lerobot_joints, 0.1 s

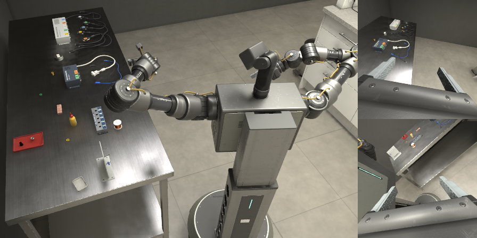R joints 107 52 -87 144 -31 14 -55, 323 -67 284, -9 84 -54, 95 -8 -29, 110. L joints 41 129 -22 144 -42 -17 -34, 393 515 374, 88 22 -43, 23 -97 -2, 110. Torso joints 702. Base. Camera -957 400 1291, 71 -4 -70, -5 -100 1
{"right_j1.pos": 107.1, "right_j2.pos": 52.3, "right_j3.pos": -86.6, "right_j4.pos": 143.9, "right_j5.pos": -31.2, "right_j6.pos": 14.4, "right_j7.pos": -54.7, "right_grip.pos": 100, "left_j1.pos": 41.4, "left_j2.pos": 128.7, "left_j3.pos": -21.7, "left_j4.pos": 143.7, "left_j5.pos": -42.4, "left_j6.pos": -16.8, "left_j7.pos": -34.2, "left_grip.pos": 100, "t1.pos": 702.4, "forward.pos": 0.0, "left.pos": 0.0, "turn_left.pos": 0.0}

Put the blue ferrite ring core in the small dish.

{"right_j1.pos": 107.0, "right_j2.pos": 52.2, "right_j3.pos": -86.7, "right_j4.pos": 143.5, "right_j5.pos": -31.3, "right_j6.pos": 14.6, "right_j7.pos": -55.0, "right_grip.pos": 100, "left_j1.pos": 41.2, "left_j2.pos": 128.5, "left_j3.pos": -21.8, "left_j4.pos": 143.5, "left_j5.pos": -42.4, "left_j6.pos": -17.0, "left_j7.pos": -34.3, "left_grip.pos": 100, "t1.pos": 702.4, "forward.pos": 24.6, "left.pos": 0.7, "turn_left.pos": 3.2}
